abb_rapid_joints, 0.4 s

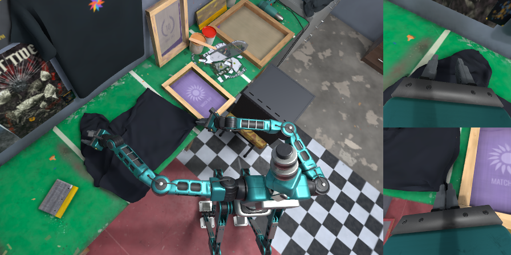R joints 93 -16 -92 68 -109 45 31, 452 308 65, 33 66 -67, 89 -45 0, 6. L joints 54 89 -53 48 -123 40 39, 352 899 82, 35 77 -54, 91 -41 0, 44. Torso joints 9. Camera -128 555 1319, 39 -15 -91, -5 -99 14
T_ROB_R: MoveAbsJ [93.3,-16.4,-92.3,68.4,-108.6,44.5,31.3], vmax, fine, tool0;
T_ROB_R: g_MoveTo 5.9;
T_ROB_L: MoveAbsJ [53.7,89.1,-53.1,47.6,-123.1,39.7,39.2], vmax, fine, tool0;
T_ROB_L: g_MoveTo 43.7;
Set_torso [9.0];

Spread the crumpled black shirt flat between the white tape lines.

T_ROB_R: g_MoveTo 4.9;
T_ROB_L: MoveAbsJ [49.6,82.1,-54.9,34.6,-118.5,29.5,35.7], vmax, fine, tool0;
